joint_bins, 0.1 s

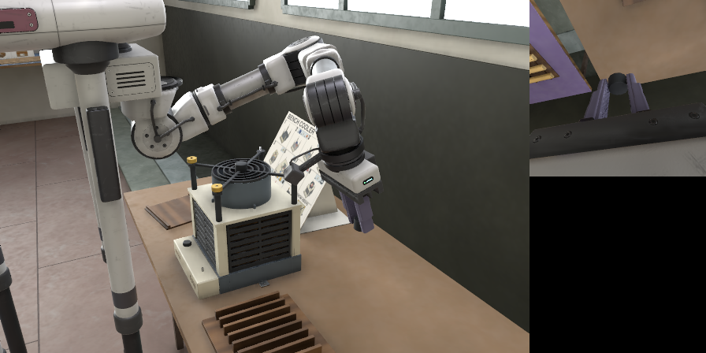R joints 11 111 84 109 84 97 61, 476 -428 344, 31 0 -95, 2 100 0, 26. Torso joints 690. Base. Camera 39 -986 725, 39 83 -40, 90 -43 -2

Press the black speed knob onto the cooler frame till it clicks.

128 128 128 128 128 128 128 36 128 126 133 128
